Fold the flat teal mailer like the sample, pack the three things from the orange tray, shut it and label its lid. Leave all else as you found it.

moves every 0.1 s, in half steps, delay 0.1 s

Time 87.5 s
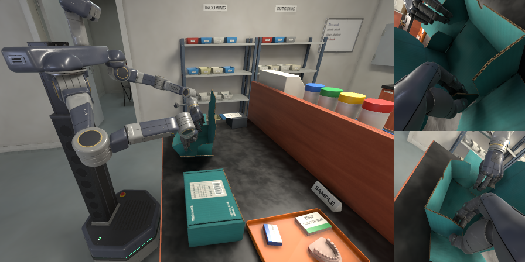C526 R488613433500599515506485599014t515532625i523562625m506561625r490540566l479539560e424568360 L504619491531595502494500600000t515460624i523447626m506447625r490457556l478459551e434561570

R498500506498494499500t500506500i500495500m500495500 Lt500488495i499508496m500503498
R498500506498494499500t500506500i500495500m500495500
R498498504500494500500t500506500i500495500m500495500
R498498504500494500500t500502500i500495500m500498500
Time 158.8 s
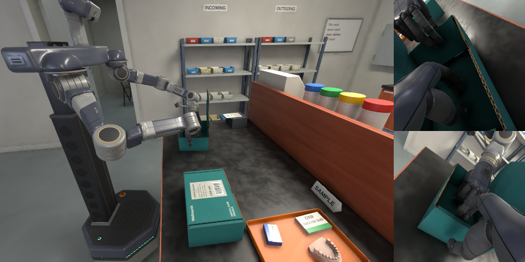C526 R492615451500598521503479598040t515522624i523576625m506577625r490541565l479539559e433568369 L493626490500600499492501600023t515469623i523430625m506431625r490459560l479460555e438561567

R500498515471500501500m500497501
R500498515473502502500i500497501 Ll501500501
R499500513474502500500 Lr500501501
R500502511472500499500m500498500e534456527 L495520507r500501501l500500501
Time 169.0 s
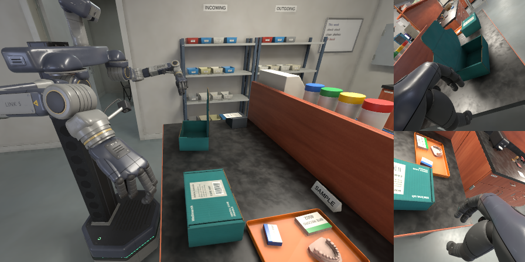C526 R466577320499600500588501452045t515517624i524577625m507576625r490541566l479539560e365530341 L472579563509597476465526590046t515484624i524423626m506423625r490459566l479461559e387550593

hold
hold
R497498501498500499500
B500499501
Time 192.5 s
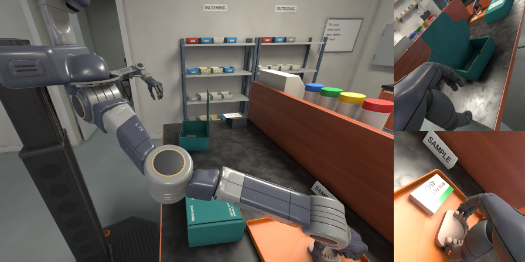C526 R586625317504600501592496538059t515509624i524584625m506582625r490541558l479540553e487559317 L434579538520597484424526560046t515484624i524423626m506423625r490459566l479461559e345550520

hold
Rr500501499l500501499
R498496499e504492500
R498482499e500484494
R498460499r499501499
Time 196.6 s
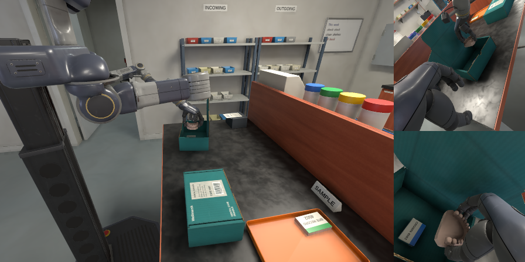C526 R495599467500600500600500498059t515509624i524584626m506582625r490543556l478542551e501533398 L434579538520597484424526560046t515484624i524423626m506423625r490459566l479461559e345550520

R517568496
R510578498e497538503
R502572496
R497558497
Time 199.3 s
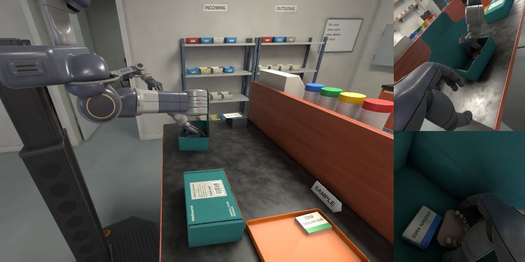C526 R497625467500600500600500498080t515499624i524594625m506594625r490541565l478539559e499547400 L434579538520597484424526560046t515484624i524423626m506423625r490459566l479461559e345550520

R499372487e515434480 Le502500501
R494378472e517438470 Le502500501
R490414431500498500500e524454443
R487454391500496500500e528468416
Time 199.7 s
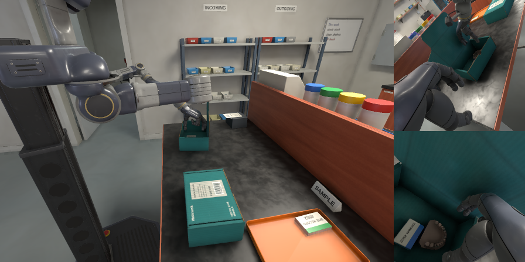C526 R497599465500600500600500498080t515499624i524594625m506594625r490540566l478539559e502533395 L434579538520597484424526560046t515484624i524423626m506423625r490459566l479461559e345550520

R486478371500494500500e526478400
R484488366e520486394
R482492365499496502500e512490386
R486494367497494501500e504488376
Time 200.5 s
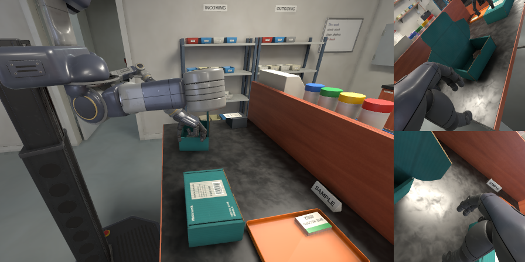C526 R496591411500600500600500506080t515499624i524594625m506594625r490540566l478539559e504524342 L434580538520597484424526560046t515484624i524423626m506423625r490459566l479461559e345550520

R605506418500494500500e416488374
R606506421500494500500e419492402
R606506421501494498500e429496430
R606506421501492498500e443498450
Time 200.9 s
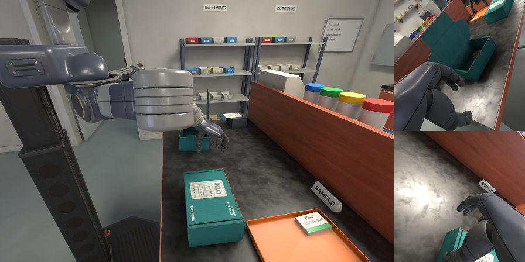C526 R517593392499600500599501511080t515499624i524594625m506594625r490540566l478539559e487521313 L434579538520597484424526560046t515484624i524423626m506423625r490459566l479461559e345550520

R604504420500492500500e458500465
R604506420500494500500e474504479
R604508420501494498500e487512488
R606510422499494497500e500516496
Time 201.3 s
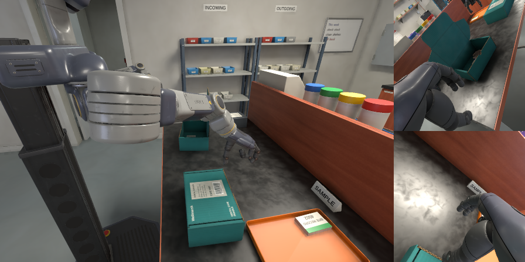C526 R541594375499600500599501516080t515499624i524594625m506594625r490540566l478539559e477520304 L434579538520597484424526560046t515484624i524423626m506423625r490459566l479461559e345550520

R604514422499494497500e515526506
R603518423501494498500e520538508
R603518423501494498500
R603516423
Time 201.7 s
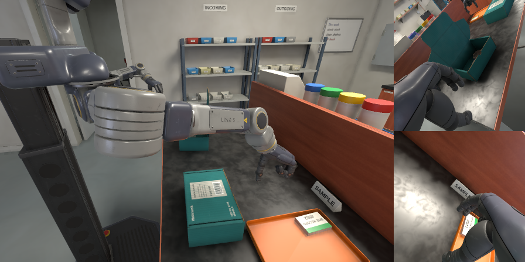C526 R565597357500600500598500521080t515499624i524594625m506594625r490540566l478539559e479526305 L434579538520597484424526560046t515484624i524423626m506423625r490459566l479461559e345550520

R599518428498496499500
R592518434498494499500e548550550
R560512455 Le502502501
R519506484
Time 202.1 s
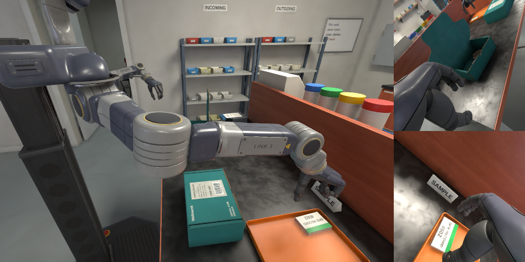C526 R587601341500600500597500524080t515499624i524594625m506594625r490540566l478539559e488538312 L434579537520597484424526560046t515484624i524423626m506423625r490459566l479461559e345549520

hold
R497492501
hold
R499500502
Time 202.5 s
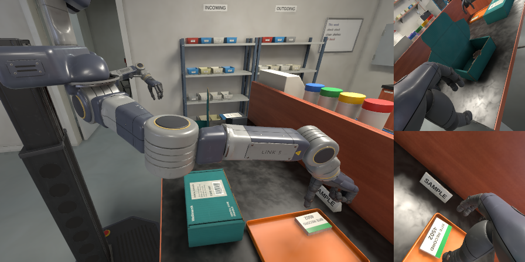C526 R590602339500600500597500525080t515499624i524594625m506594625r490540566l478539559e489541314 L434579538520597484424526560046t515484624i524423626m506423625r490459566l479461559e345550520

R499522502498500506500
R498550504497500514500
R500566504497500518500e532524548
R500570504495500517500e532526554
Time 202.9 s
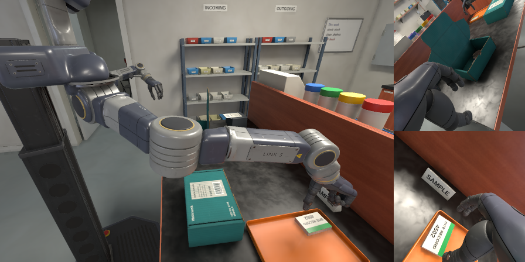C526 R590607339495600499597505525080t515499624i524594625m506594625r490540566l478539559e492543318 L434579538520597484424526560046t515484624i524423626m506423625r490459566l479461559e345550520

R499560502495500511500e521528543
R497544501e512524524
R493522497
R483506495
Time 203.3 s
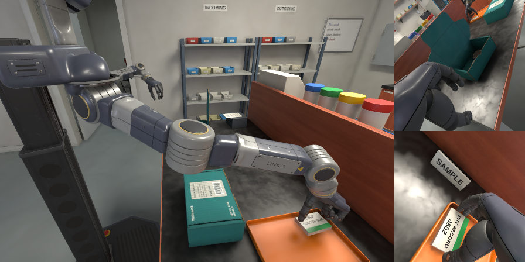C526 R590621340486599496596514524080t515499624i524594625m506594625r490540566l478539559e497548326 L434579538520597484424526560046t515484624i524423626m506423625r490459566l479461559e345550520

R477504493
R475502492
R474502494
R474502494
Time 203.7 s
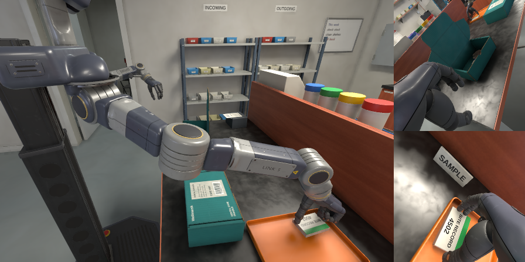C526 R586621339487599496596513524081t515499624i524595625m506595625r490540566l478539559e494548321 L434579538520597484424526560046t515484624i524423626m506423625r490459566l479461559e345550520

R481502494m500499501
hold
R494492498
R496478498
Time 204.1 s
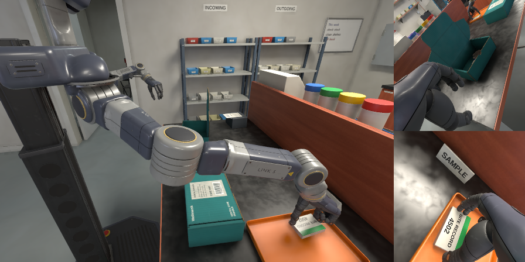C526 R583621338487599496596513524081t515499624i524595625m507596625r490540566l478539559e491548318 L434579538520597484424526560046t515484624i524423626m506423625r490459566l479461559e345550520

R499460497502500494500
R499448497503500486500e481472473
R497442497504500484500
R499444497504500484500
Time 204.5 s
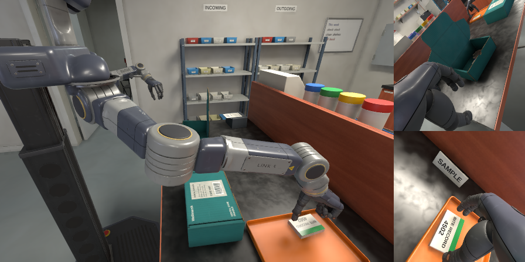C526 R583614338492600497597509524081t515499624i524594625m506594626r490540566l478539559e489544314 L434579538520597484424526560046t515484624i524423626m506423625r490459566l479461559e345550520

R501462498503500488500
R498484499502500494500
hold
hold
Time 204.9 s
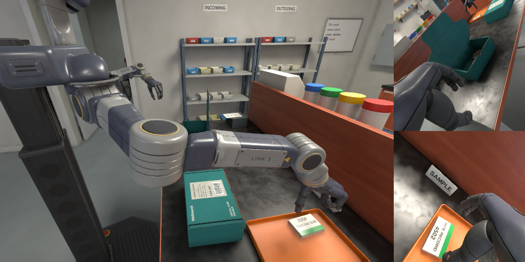C526 R584606337500600500597500525081t515499624i524594625m506594626r490540566l478539559e485541310 L434579538520597484424526560046t515484624i524423626m506423625r490459566l479461559e345550520

hold
hold
hold
R499500497
hold
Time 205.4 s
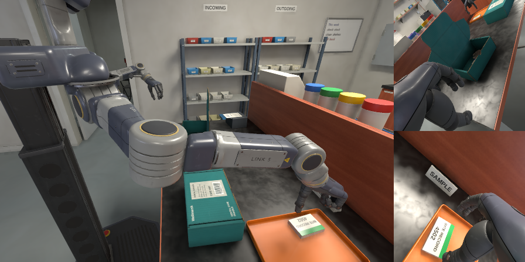C526 R584606337500600500597500525081t515499624i524594625m506594626r490540566l478539559e485541309 L434579538520597484424526560046t515484624i524423626m506423625r490459566l479461559e345550520

R498498499
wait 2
R496520498t500494500i500506500m500506500
R496542498t500489499i500510500m500512500
R498552499i500509499
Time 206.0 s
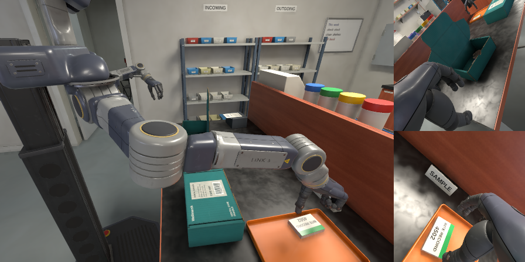C526 R584607337500600500597500524083t515497624i524596625m506595626r490540566l478539559e485542310 L434579538520597484424526560046t515484624i524423626m506423625r490459566l479461559e345550520

R499548497i500505499e509522510
R498528499e508508508
Re503504503
hold
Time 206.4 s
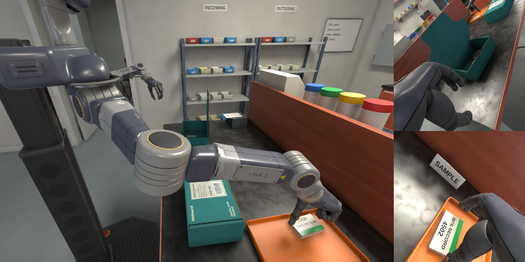C526 R584617337500600500597500525096t515488623i524606624m507606626r490540566l478539559e485547311 L434579538520597484424526560046t515484624i524423626m506423625r490459566l479461559e345550520

R496500498
R498514499
R498528499
R500534500
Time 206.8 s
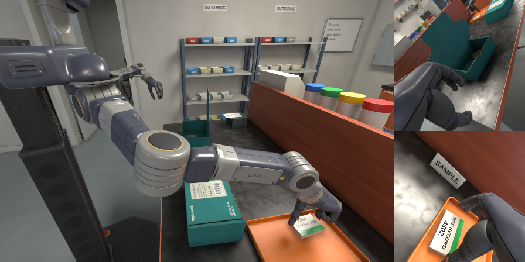C526 R584618337500600500597500524096t515488623i524606624m507606626r490540566l478539559e485548311 L434579538520597484424526560046t515484624i524423626m506423625r490459566l479461559e345550520

R498532499
R498520499
hold
hold
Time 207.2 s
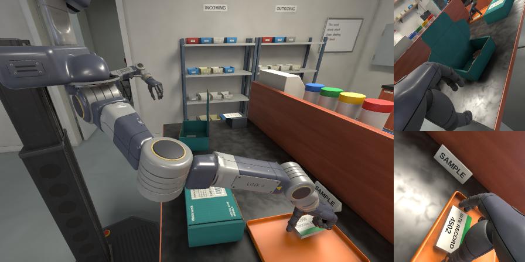C526 R584625337500600500597500525096t515488623i524606624m507606626r490540566l478539559e486552313 L434579538520597484424526560046t515484624i524423626m506423625r490459566l479461559e345550520

hold
Rt500508501i500493501m500496499
Rt500509501i500492501
Rt500508501i500493501m500496500
Rt500506500i500495500m500494500
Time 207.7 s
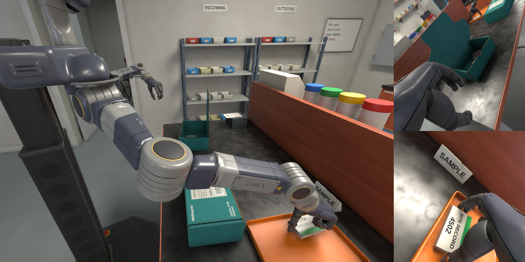C526 R584625337500600500597500525092t515495624i524599625m506603625r490540566l478539559e486552313 L434579538520597484424526560046t515484624i524423626m506423625r490459566l479461559e345550520

Rt500505500i500495500
Rt500505500i500495500m500495500
Rt500500501i500501500m500495500
Rm500495500
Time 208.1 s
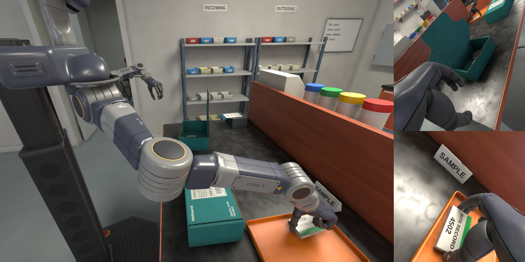C526 R584625337500600500597500525082t515499624i524595625m506597625r490540566l478539559e486552313 L434579538520597484424526560046t515484624i524423626m506423625r490459566l479461559e345550520

Rt500507500i499497500m500499500
Rt501513500i499494500m500498500r500500498l501500499
Rt501517500i499492501m500496500r500500497l501500497
Rm500494500
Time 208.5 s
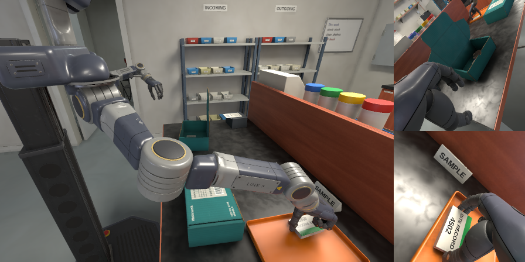C526 R584625337500600500597500525081t515500624i524595625m506596625r490540565l479539559e486552313 L434579538520597484424526560046t515484624i524423626m506423625r490459566l479461559e345550520

Rt500513500i500492501r500500497l501500497
Rt500513501m500493500r500500497
Rl500500498
Rr500500497l500500498
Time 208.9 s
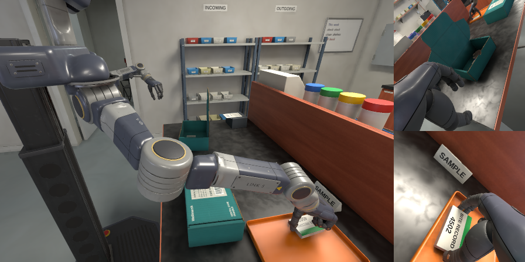C526 R584625337500600500597500525080t515501624i524595625m506596625r490540562l479539556e486552313 L434579538520597484424526560046t515484624i524423626m506423625r490459566l479461559e345550520

hold
Rm500494500r500501497l500501498
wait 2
R498496499r500501499l500501499
R498482499
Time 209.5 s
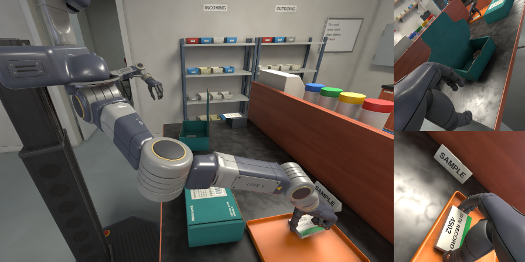C526 R584625337500600500597500525080t515501624i524595625m507596625r490541558l478540552e486552313 L434579538520597484424526560046t515484624i524423626m506423625r490459566l479461559e345550520

R498458499
R498418499500504500500r500501499l500501499e495446485
R492384503500506500500e491422479
R467386523500506500500e481416473
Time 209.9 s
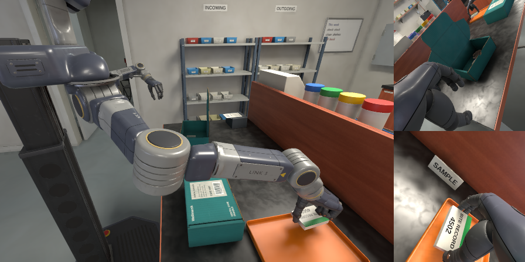C526 R584612337500600500597500523080t515501624i524595625m507596625r490542557l478541551e485546311 L434579537520597484424526560046t515484624i524423626m506423625r490459566l479461559e345550520

R437410548500508500500e467422469
R414448566500508500500e465430475
R401480578502506501500e468440483
R395492582501506503500e476452490
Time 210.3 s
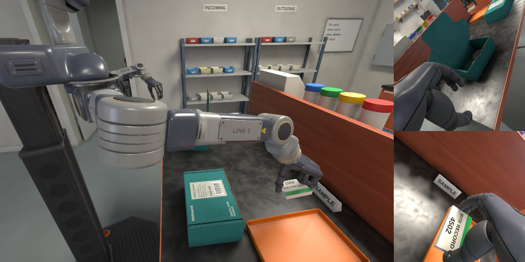C526 R569596348501600499598499517080t515501624i524595625m507596625r490542556l478542551e478528304 L434579538520597484424526560046t515484624i524423626m506423625r490459566l479461559e345550520

R394492584501506503500e483460495
R394494584502504501500e493474501
R394494584502506501500e502484505
R394492584502506501500e514490512
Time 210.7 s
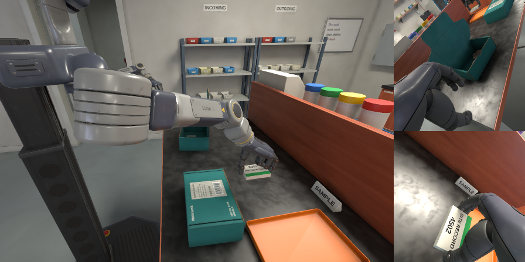C526 R546594367501600500599499513080t515501624i524595625m507596625r490542556l478542551e474519303 L434579538520597484424526560046t515484624i524423626m506423625r490459566l479461559e345550520

R394494584501506503500e531498524
R395494582499506502500e546500534
R395494582499504502500e559502550
R395492582502504501500e571508570
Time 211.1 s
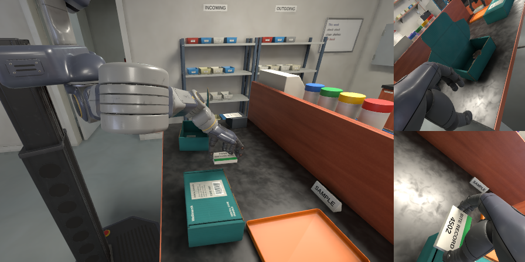C526 R523593386501600499600499509080t515501624i524595625m507596625r490542556l478542551e480518307 L434579538520597484424526560046t515484624i524423626m506423625r490459566l479461559e345550520

R395492582502506501500e584526589
R397494583499506502500e594532619
R401496587499506502500e589526658
R424498601499506502500e570524676
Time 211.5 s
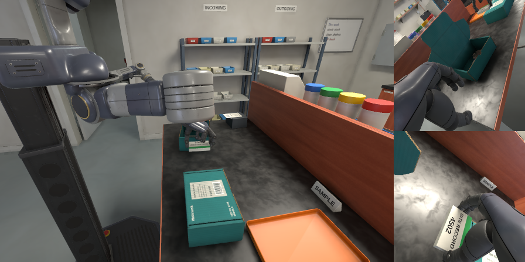C526 R500591404501600500600499505080t515501624i524595625m507596625r490542556l478542551e498523327 L434579538520597484424526560046t515484624i524423626m506423625r490459566l479461559e345550520

R450504616e542524677
R476508626499502502500e518520657
R498510631502502501500e502520631
R507510630502502501500e488518618
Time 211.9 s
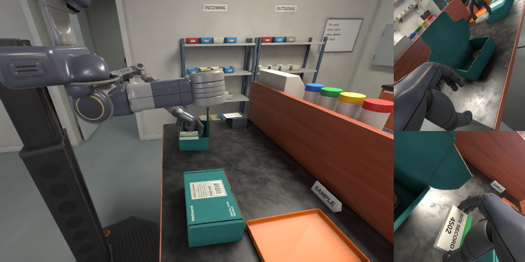C526 R491592431500600499600500502080t515501624i524595625m507596625r490542556l478542551e508527365 L434580538520597484424526560046t515484624i524423626m506423625r490459566l479461559e345550520

R508512629e478516612
R507510630502502501500e473518603
R509508631e461512605
R509512629e454516600
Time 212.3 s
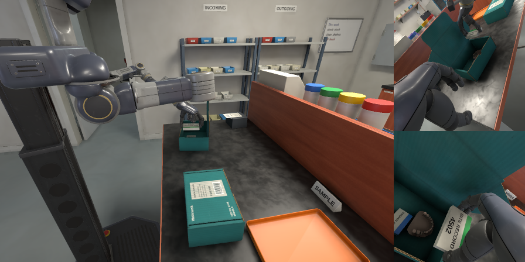C526 R493595460499600499600501500080t515501624i524595625m507596625r490542556l478542551e504531390 L434579538520597484424526560046t515484624i524423626m506423625r490459566l479461559e345550520

R510512628503500499500e442518597
R510510623e435518594
R509508614503502499500e427528587 Le504504502
R507502577
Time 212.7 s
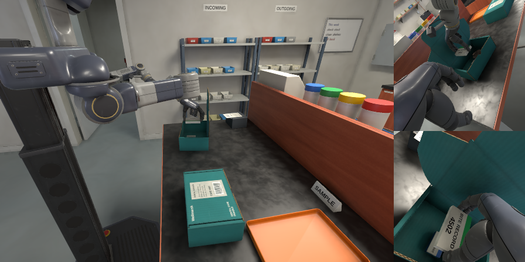C526 R495598489499600499600501499080t515501624i524595625m507596625r490542556l478542551e492535412 L434579538520597484424526560046t515484624i524423626m506423625r490459566l479461559e345550520

R506502528
hold
hold
Rt502513500m499494500r499501499
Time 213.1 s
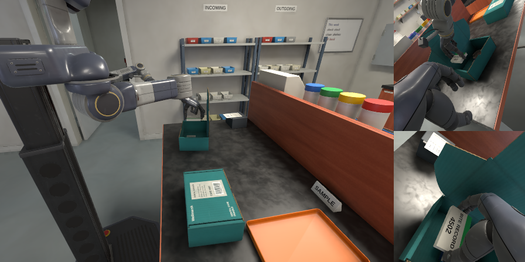C526 R496598496500600500600500498080t515501624i524595625m507596625r490542556l478542551e485537420 L434579538520597484424526560046t515484624i524423626m506423625r490459566l479461559e345550519

hold
hold
R501498498
hold
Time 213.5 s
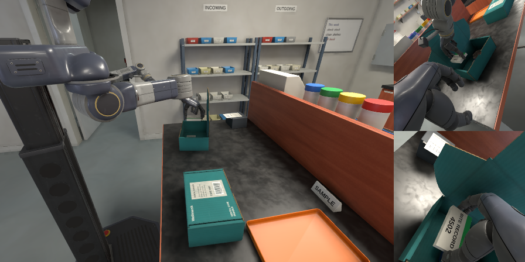C526 R496598496500600500600500498080t516501624i524595625m506595625r490543556l478542551e485537419 L434579538520597484424526560046t515484624i524423626m506423625r490459566l479461559e345550519

hold
Rt499513501
hold
R501512498
R505552498
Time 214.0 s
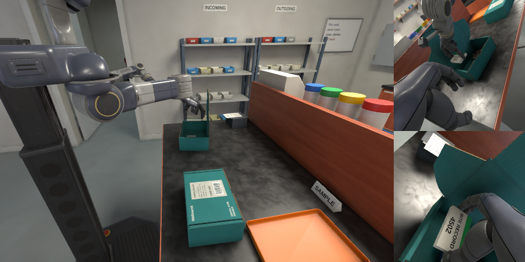C526 R496598496500600500600500498080t515501624i524595625m506595625r490543556l478542551e485537419 L434579538520597484424526560046t515484624i524423626m506423625r490459566l479461559e345550519

R507588499
R503596497e483548510
R502586496e481540509
R499566497
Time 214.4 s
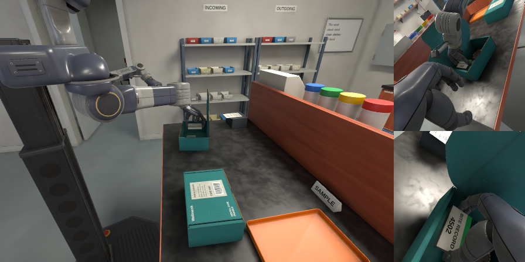C526 R497615496500600499600500498080t515501624i524595625m506595625r490543556l478542551e483546420 L434580538520597484424526560046t515484624i524423626m506423625r490459566l479461559e345550520

R499544497
R500522496
hold
R499498497
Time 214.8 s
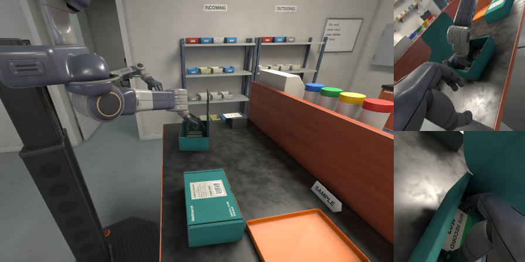C526 R497626496500600500600500498080t515500624i524595625m506595625r490543556l478542551e480551421 L434579538520597484424526560046t515484624i524423626m506423625r490459566l479461559e345550520

hold
Rt500509501i500495501m500497501
Rt500502500i500499500m500499500
Rt500499500i500501500m500501500
Rt500498500i500502500m500502500
Rt500497500i500503500m500503500
Rt500495500i500505500m500505500r500500501l500500501
Ri500503500m500503500r500498504l501498504
Rm500501500r501497505l500499503
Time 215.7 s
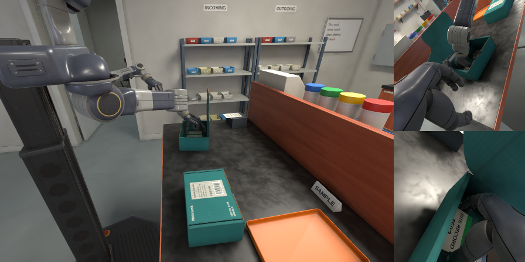C526 R497626496500600500600500498089t514496624i524599625m506599625r490543556l478542551e480551421 L434579538520597484424526560046t515484624i524423626m506423625r490459566l479461559e345550520

Rt501499500r500498506l501498505
Rl500500503
R499482497r500500502l500500503
R497436497r500500502l500500502
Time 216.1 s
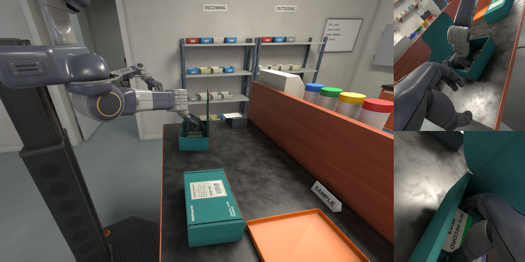C526 R497626496500600500600500498093t515493624i524601625m506601625r490540562l478540556e480551421 L434579538520597484424526560046t515484624i524423626m506423625r490459566l479461559e345550520

R497394497r500500502e520446493
R496378494500498500500r500500502l501500501e521434491
R492388484500490500500r500500502l501500501e529436482
R484412459500476500500e550450453 Le503500503
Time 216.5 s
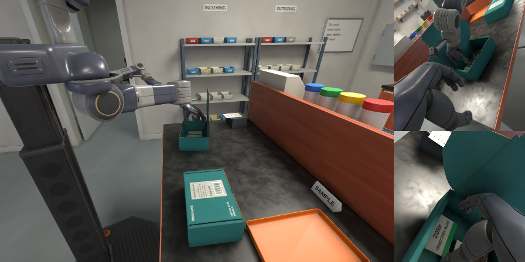C526 R497606496500600500600500499093t515493624i524601625m506601625r490540565l478540558e484541419 L434579538520597484424526560046t515484624i524423626m506423625r490459566l479461559e345550519

R478434433498464499500l500499501
R477448415500454500500
R478466400500444500500
R488478398500440500500e559478373
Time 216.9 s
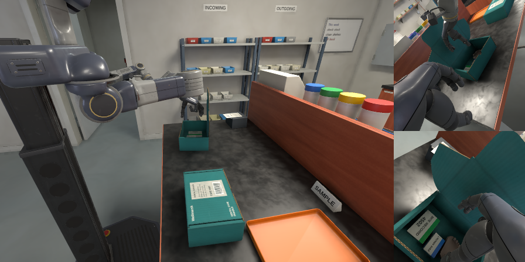C526 R493590483501600500597499524093t515493624i524601625m506601625r490540566l478539559e497531404 L434579538520597484424526560046t515484624i524423626m506423625r490459566l479461559e345550520

R501488399500438500500e547482359
R511496401503438499500e533492347
R516500403503438499500e516502340
R517500401503440499500e496506336
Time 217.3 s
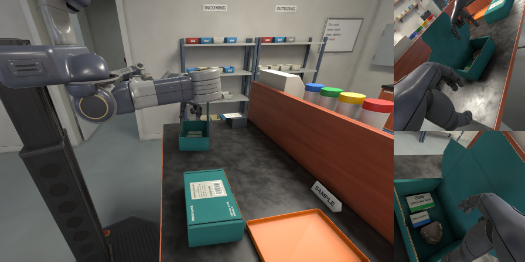C526 R492587461502600502576497565093t515493624i524601625m506601625r490540566l478539559e508527373 L434579538521597484424526560046t515484624i524423626m506423625r490459566l479461559e345550520

R516498405503442499500e478502339
R511498435503460497500e475498392
R505498476
hold
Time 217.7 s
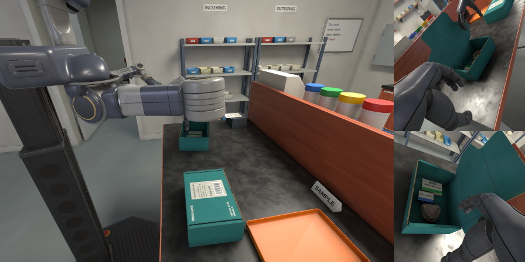C526 R496587443503600505544494590093t515493624i524601625m506601625r490540566l478539559e505528341 L434579537520597484424526560046t515484624i524423626m506423625r490459566l479461559e345550520

hold
R501500498
hold
R499498493500500500500
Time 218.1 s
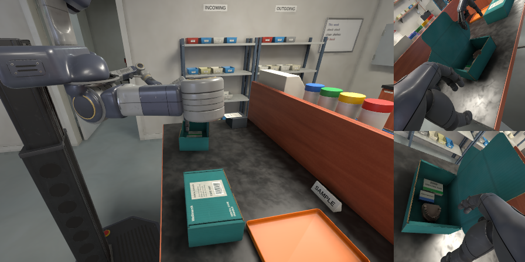C526 R496587443503600505543495590093t515493624i524601625m506601625r490540566l478539559e505527341 L434580538520597484424526560046t515484624i524423626m506423625r490459566l479461559e345550520

R499498493
R500500496
hold
hold
hold
